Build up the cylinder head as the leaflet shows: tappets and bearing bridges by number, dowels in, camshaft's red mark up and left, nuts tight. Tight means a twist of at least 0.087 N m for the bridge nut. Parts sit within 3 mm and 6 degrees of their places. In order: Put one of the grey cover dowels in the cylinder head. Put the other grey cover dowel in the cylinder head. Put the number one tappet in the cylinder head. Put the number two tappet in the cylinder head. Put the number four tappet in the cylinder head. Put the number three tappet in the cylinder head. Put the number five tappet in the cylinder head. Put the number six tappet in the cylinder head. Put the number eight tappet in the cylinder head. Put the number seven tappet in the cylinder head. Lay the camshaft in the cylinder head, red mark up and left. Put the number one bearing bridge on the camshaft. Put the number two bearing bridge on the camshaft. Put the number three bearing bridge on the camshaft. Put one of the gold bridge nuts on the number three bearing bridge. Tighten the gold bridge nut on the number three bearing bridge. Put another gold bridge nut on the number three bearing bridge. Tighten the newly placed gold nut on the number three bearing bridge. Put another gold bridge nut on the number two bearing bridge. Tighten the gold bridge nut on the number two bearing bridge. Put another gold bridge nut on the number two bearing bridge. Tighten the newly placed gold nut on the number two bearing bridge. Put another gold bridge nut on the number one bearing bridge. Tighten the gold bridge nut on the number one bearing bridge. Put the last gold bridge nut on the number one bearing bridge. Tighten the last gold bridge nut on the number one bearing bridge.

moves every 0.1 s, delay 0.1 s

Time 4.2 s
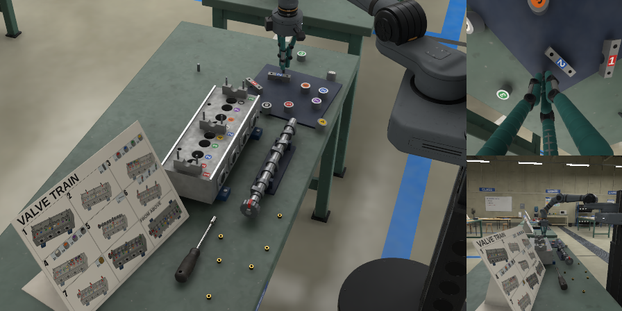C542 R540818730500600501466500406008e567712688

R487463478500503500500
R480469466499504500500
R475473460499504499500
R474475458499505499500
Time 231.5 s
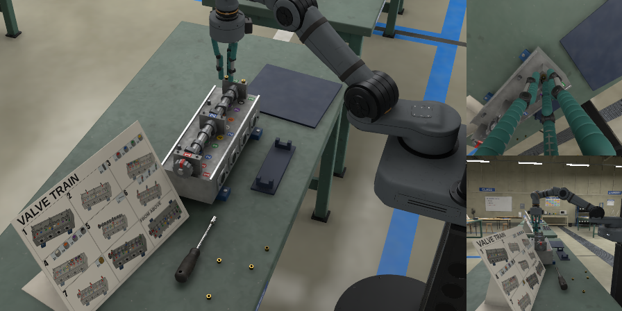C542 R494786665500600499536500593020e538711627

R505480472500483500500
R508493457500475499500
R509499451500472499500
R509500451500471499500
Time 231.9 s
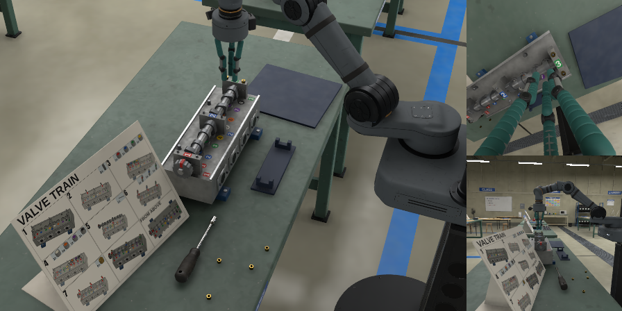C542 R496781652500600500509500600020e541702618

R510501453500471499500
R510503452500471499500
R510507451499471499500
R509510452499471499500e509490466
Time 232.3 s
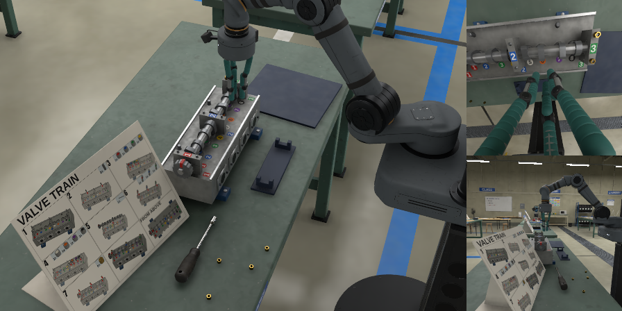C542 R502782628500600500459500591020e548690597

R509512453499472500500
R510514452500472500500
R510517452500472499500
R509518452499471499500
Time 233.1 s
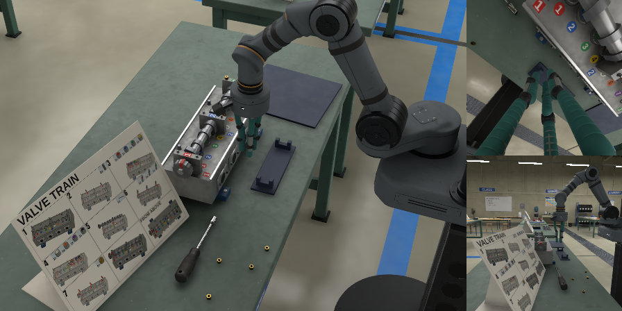C542 R511797588500600500405500531020e554686574

R509519453499472500500
R509519452499471499500
R509519452500471500500
R509519452499472500500
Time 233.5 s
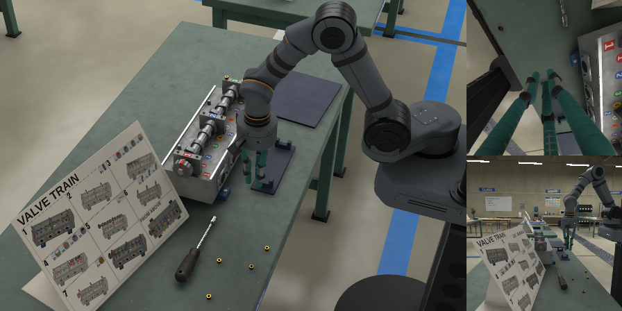C542 R516806564501600501402501481020e553687560

R510519452499472500500
R510519453499471500500
R509519453500472500500
R508519456500474500500
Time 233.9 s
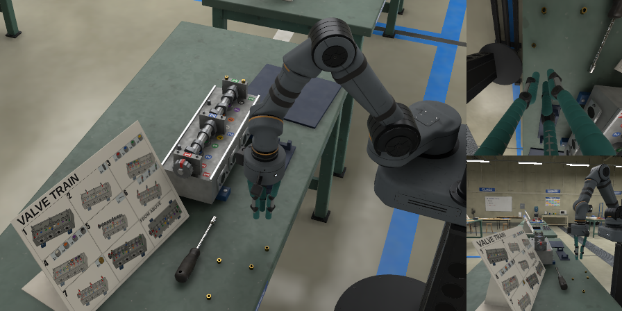C542 R520815544501600501419501441020e550691547

R506518466499480500500
R504516479499487500500
R502510491499494501500
R501503497
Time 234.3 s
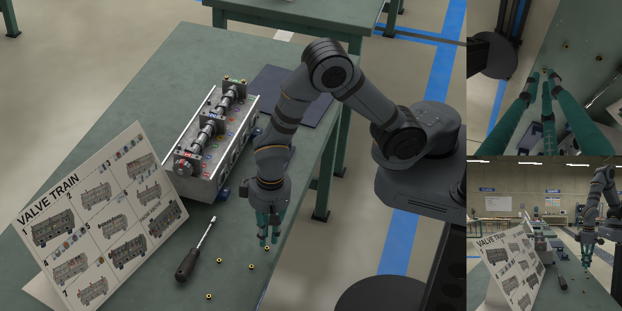C542 R523822533501600501434501425020e548695539

R501500500499500500500
hold
R499500500
R499501500
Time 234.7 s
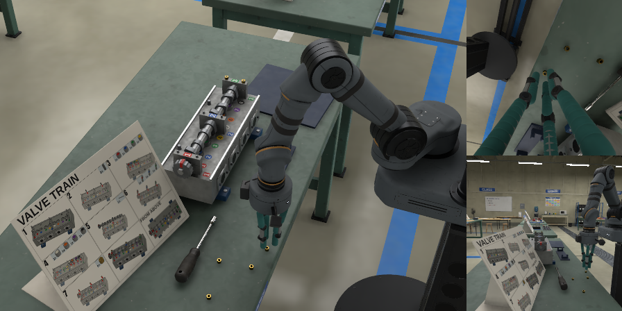C542 R523822533501600500434501425020e547695539

R500507500
R500514500
R500515500
R500511500
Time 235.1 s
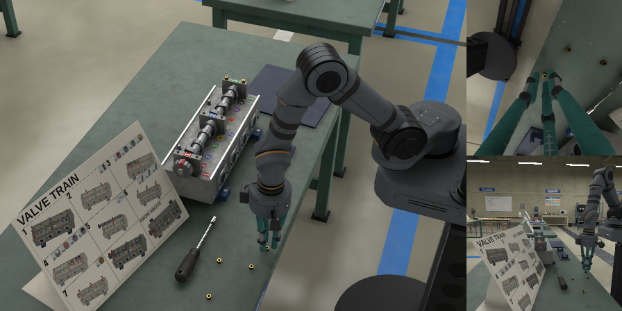C542 R523826533501600500434501424020e545697539

R500505500
hold
R500500500
R500500500500500500480
R500501500
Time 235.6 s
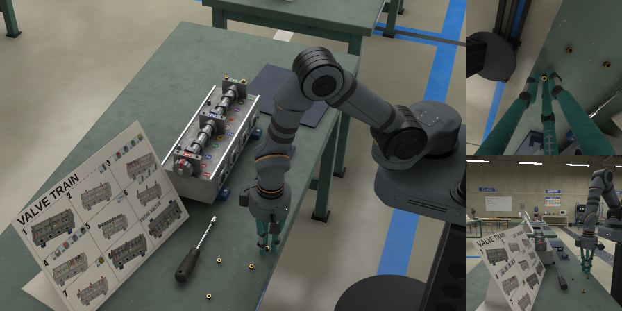C542 R523828533501600500434500425020e543699538

hold
hold
hold
hold
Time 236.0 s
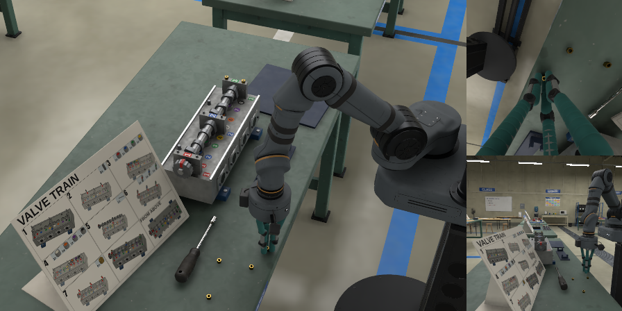C542 R523828533501600500434500425009e543699538

hold
hold
hold
hold
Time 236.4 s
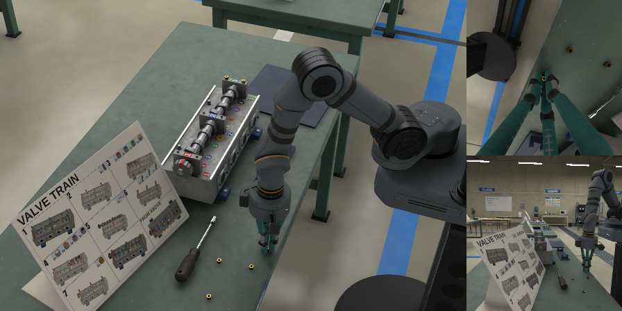C542 R523828533501600500434500425008e543699538

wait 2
R497485508500492500500
R494471518500483500500
R491468529500475500500
R488471536500468499500
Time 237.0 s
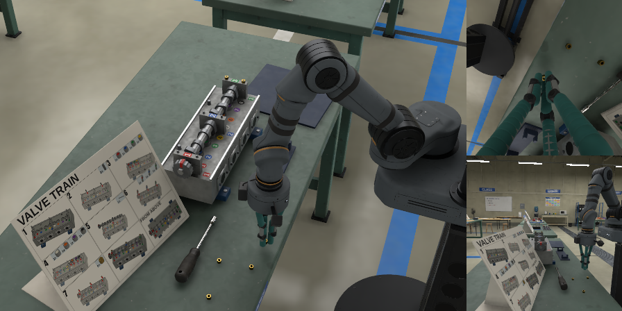C542 R521820538500600500449500414008e547692545

R487472539500464499500
R486472540500463499500
R487472540500463499500
R487473540500464500500
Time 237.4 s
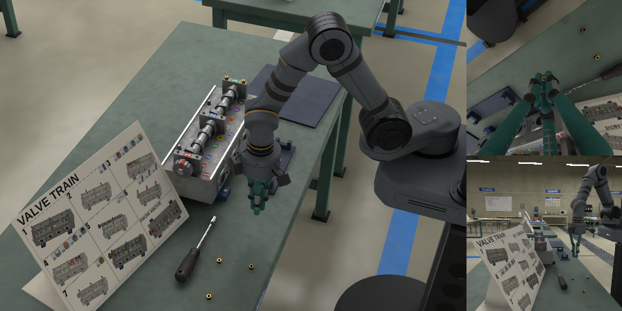C542 R515807555501600500500500400008e550686560

R486473540500464500500
R486472540500463500500
R487473540500463500500
R487474540500464500500e503498523
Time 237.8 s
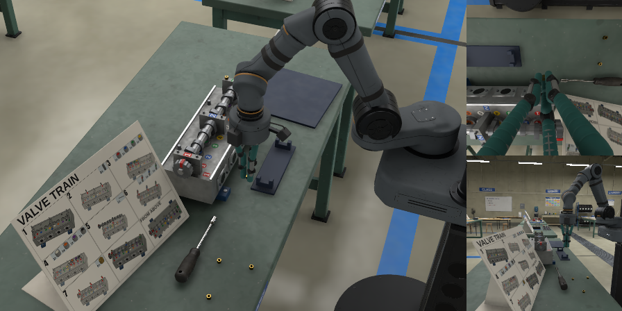C542 R508795572500600499553500415008e554683573

R486475540501464499500e500500523
R486476539501463500500e498501525
R486479540500463500500
R486483540500464500500
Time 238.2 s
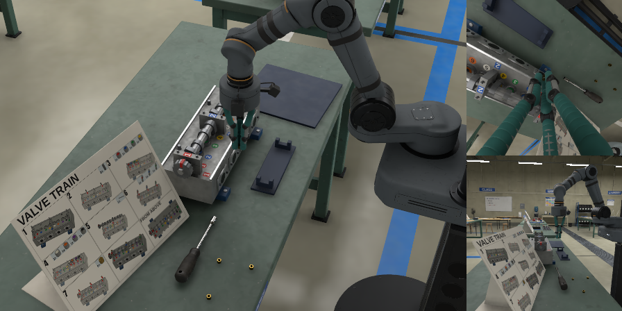C542 R502784589501600500590499456008e553683583

R486490540500464500500
R486496539500463500500
R487502540500463500500
R487506538500465501500
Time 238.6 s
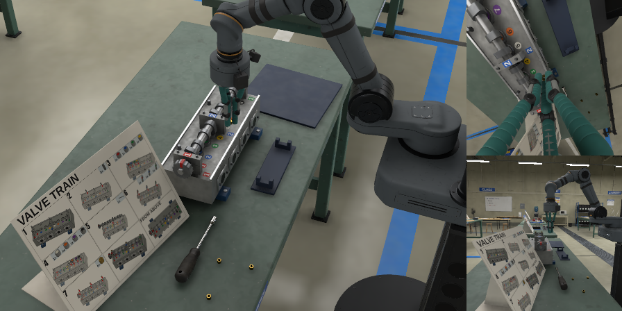C542 R496780606501600500599499510008e548687596

R489511532500471501500
R492513524500478501500
R495508512500488501500
R499502504
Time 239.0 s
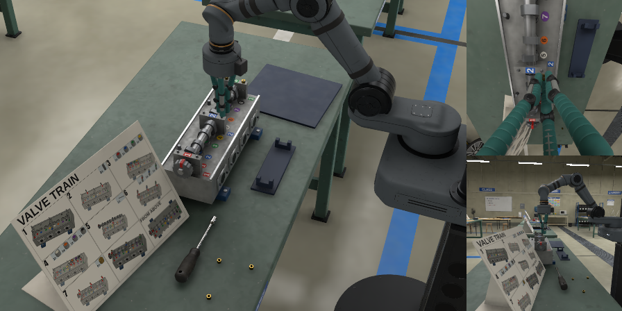C542 R491785619501600499588499548008e544691604

hold
hold
R499504500501497500500
R499507500500494500500
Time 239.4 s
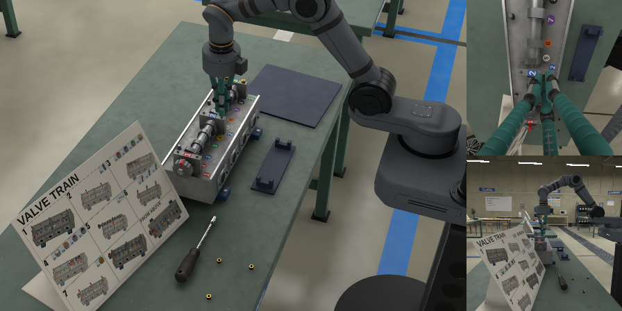C542 R491785619501600500587500549008e544691603

R500507499500496500500
R501505500500501500500
R500503500500515500500
R500502500500530500500
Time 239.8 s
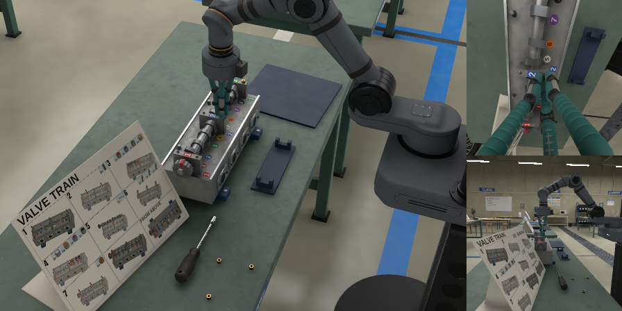C542 R491788619501600500585500553008e543691604

R500502500500543500500
R500502500500553500500
R500501500500558500500
R500501500500558500500
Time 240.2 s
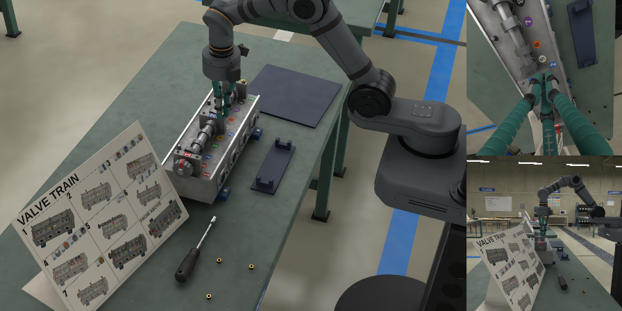C542 R491788619500600500599500483008e543691602

R500501500500558500500
R500501500500558500500
R500501500500557500500
R500501500500557500500e497503492
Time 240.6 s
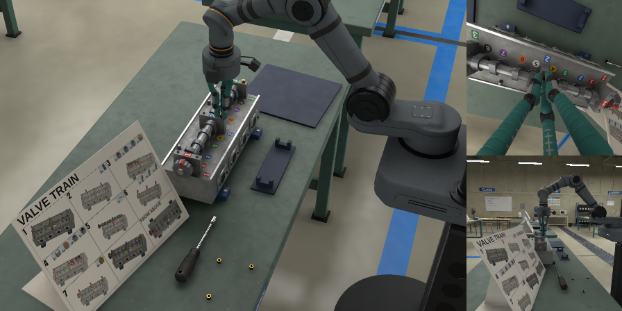C542 R491788619500600500549500413008e542692600

R500501500500557500500
R500501500500558500500
R500501500500558500500
R500501500500557500500
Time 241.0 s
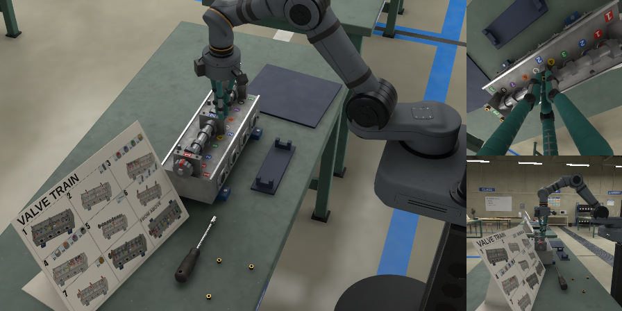C542 R491788619500600500463500407008e541693597

R500501500500557500500
R500501500500557500500
R500501500500557500500
R500501500500558500500
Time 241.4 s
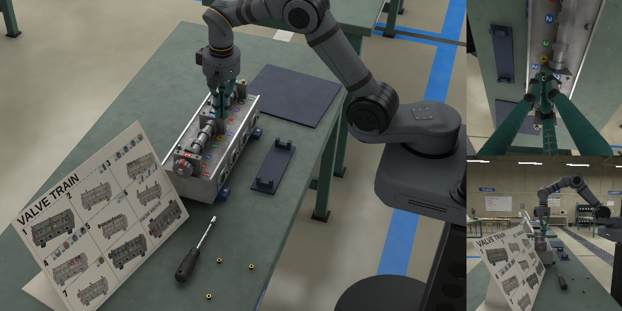C542 R491788619500600500405500469008e541694595

R500501500500558500500
R500501500500557500500
R500501500501557500500
R500501500501557500500
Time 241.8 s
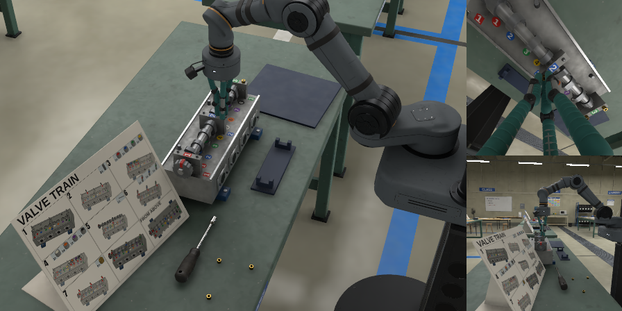C542 R491788619500600499416500554008e541696593

R500501500500558500500
R500501500500556500500e499508495
R500501500500544500500
R500501500500530500500
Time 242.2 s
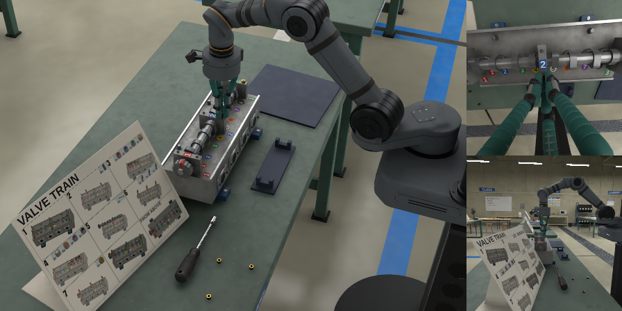C542 R491788619500600500476500597008e540698592

R500501500500516500500
hold
hold
R500501500500499500510
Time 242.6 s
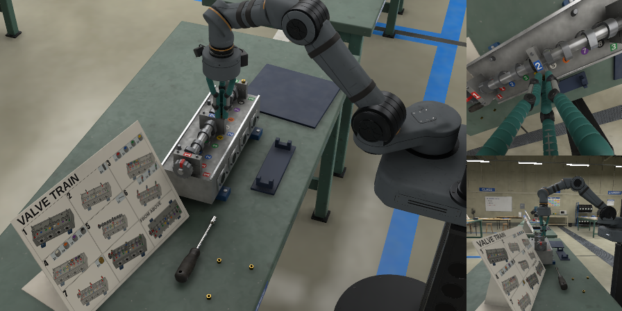C542 R491788619500600500505500600008e540699591

R500501500500499500508
hold
hold
R500499500500498500500
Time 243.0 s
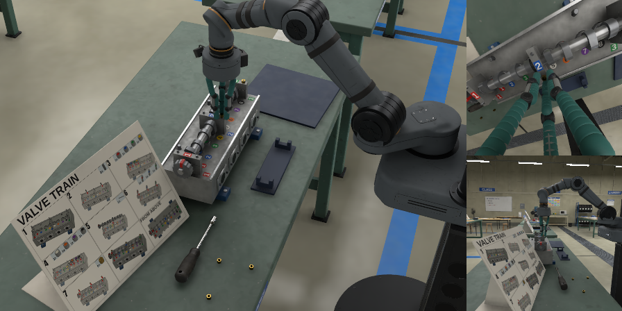C542 R491788619500600500504500600017e540699591

R500499500500486500500
R500500500500471500500
R500500500500457500500
R500500500500448500500
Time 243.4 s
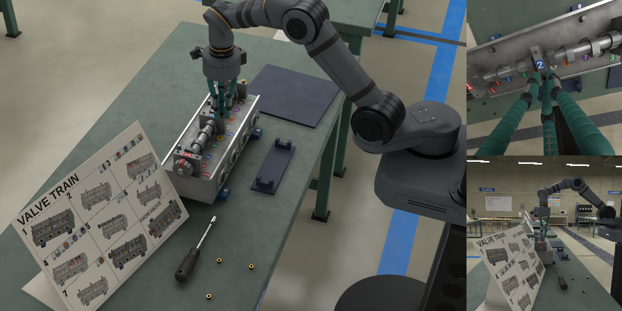C542 R491788619500600500473500596016e541698592

R500500500500444500500
R500500500500443500500
R500500500500444500500
R500500500499444500500
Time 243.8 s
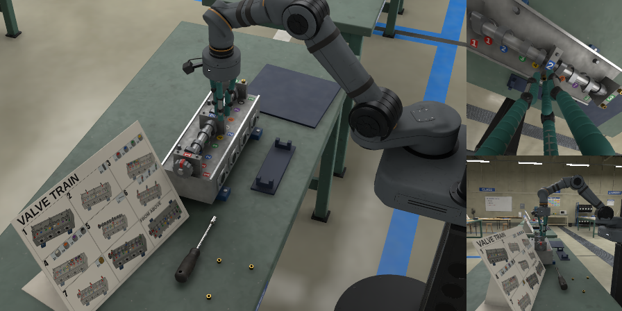C542 R491788619500600500410500543016e541695593

R500500501499444500500
R500500501500444500500
R500500500500444500500
R500500499500443500500
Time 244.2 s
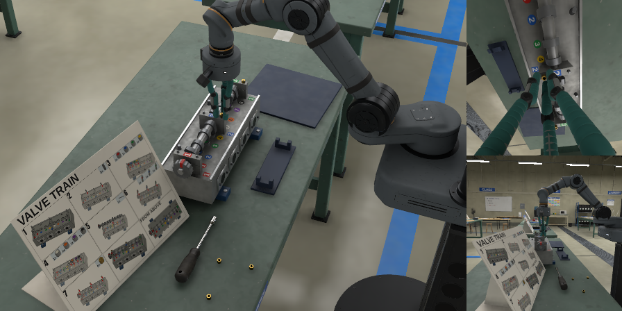C542 R491788619500600500409500459016e541694596

R500500500500443500500
R500499500499444500500
R500499500499444499500
R500500500500444500500e500499502
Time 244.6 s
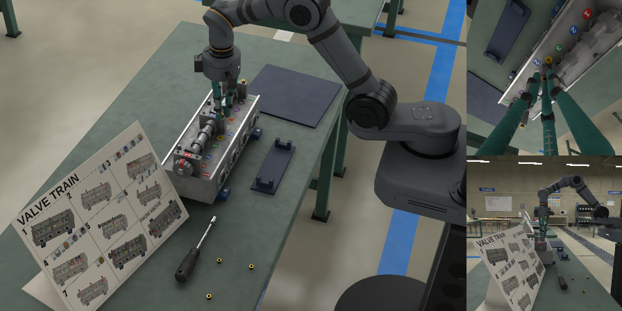C542 R491788619500600500472500404016e541693598

R500501500500443500500
R500500499500443500500
R500500501500444500500
R500500501500444500500
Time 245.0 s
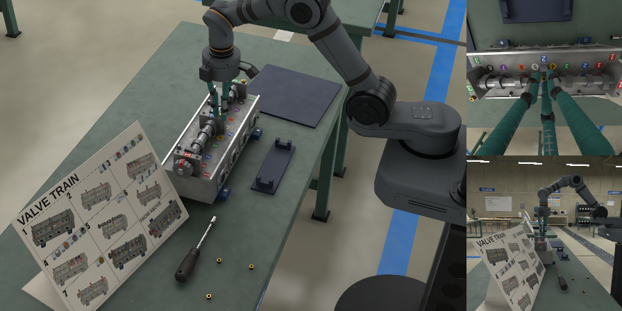C542 R491788619500600500556500417016e542692600

R500500500500443499500
R500500499500444499500
R500500500499444500500
R500500500499446500500
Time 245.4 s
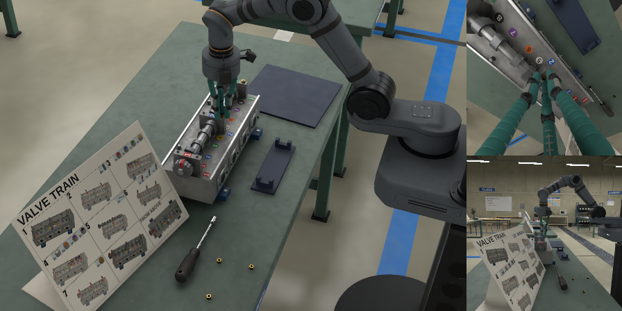C542 R491788619501600501598499478016e542692601

R500500501500457500500
R500500500500471500483
R500500500500485500500
hold
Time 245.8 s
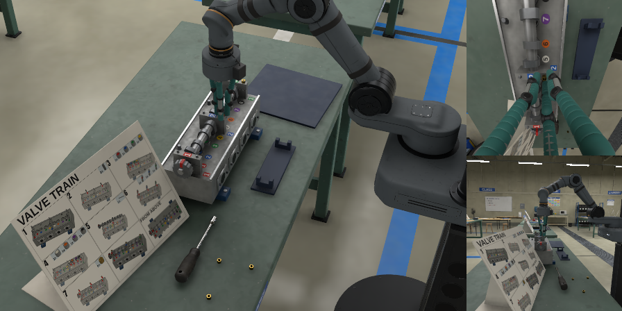C542 R491788619501600500589499545014e543691604

R500500500
hold
hold
hold
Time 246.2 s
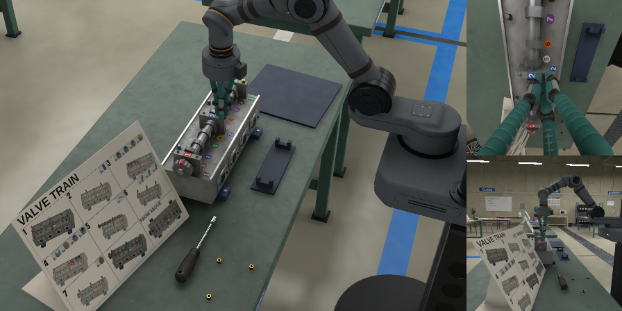C542 R491788619501600500589499546009e543691604

hold
R500500500500502500500
R500500500500514500500
R500500500500529500500
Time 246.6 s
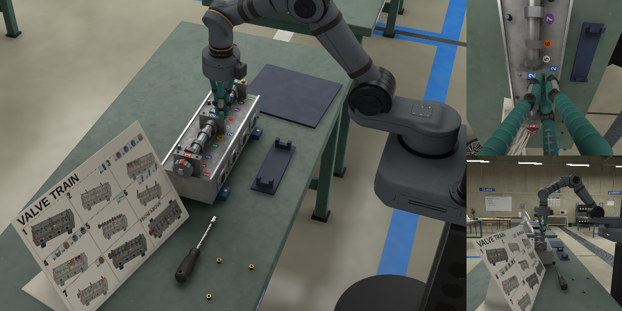C542 R491788619501600500591499542008e543692603

R500500500500542500500
R500500500500552500500
R500500500500556500500
R500500500500556500500e498501492
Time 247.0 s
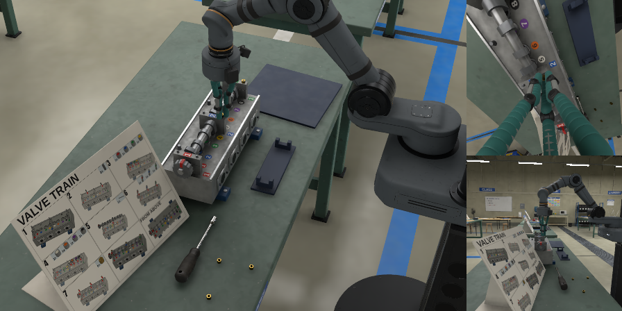C542 R491788619501600500597499475008e542692602

R500500500500556500500
R500500500500557500500
R500500500500557500500
R500500500501556500500
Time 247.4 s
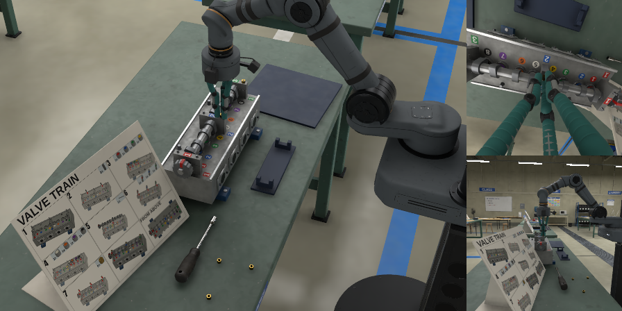C542 R491788619501600500543499410008e541692599

R500500500501556500500
R500500500500556500500
R500500500500556500500
R500500500500557500500
